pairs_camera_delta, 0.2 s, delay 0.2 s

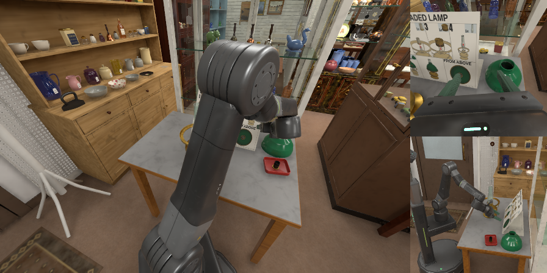R 309 -43 762, 10 -7 99, 99 8 -9, 85. Camera 643, 0 -78 -62

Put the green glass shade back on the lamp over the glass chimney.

position x=+88 y=+11 z=+36 rotation rx=+0.8 ry=+4.9 rz=+3.5
